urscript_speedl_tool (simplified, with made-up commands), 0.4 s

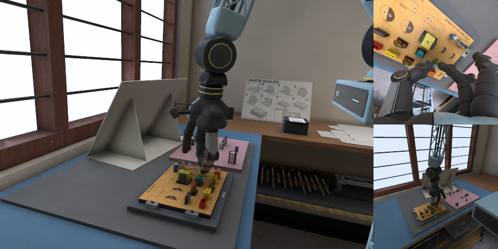R 60 249 630, -2 100 8, -21 -8 97, 10, tips 0 -19 175, 30 94 176, 0 15 177, -30 98 175. Base. Camera 330, 1 23 97, 100 -6 0

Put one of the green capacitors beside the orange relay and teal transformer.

speedl(in_tool([0.000, 0.004, 0.010, 0.03, -0.02, -0.09]), a=5)
rq_move(255)
set_thumb([0.000, 0.000, 0.000])
set_index([0.000, 0.000, 0.000])
set_middle([0.000, 0.000, 0.000])
set_ring([0.000, 0.000, 0.000])
set_base([0.000, 0.000, 0.000])
